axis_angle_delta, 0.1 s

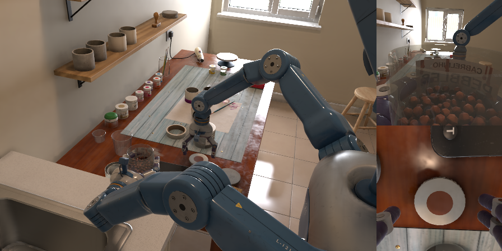R 540 -491 47, -1 0 -100, 100 9 -1, 98, tips 0 -58 146, 12 57 147, -12 57 147. L 631 -168 230, 0 -100 0, -100 0 0, 34, tips 0 40 144, 12 -10 145, -12 -12 146. Camera 293 522 832, 24 -81 -53, -95 -32 5

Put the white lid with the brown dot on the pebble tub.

right position: 0.1 0.0 0.0; thumb: 0.0 0.0 0.0; index: 0.0 0.0 0.0; middle: 0.0 0.0 0.0
left position: 0.0 0.0 0.0; gripper: 1.9; thumb: 0.0 -2.0 -0.2; index: 0.0 1.9 -0.7; middle: 0.0 2.0 -0.7
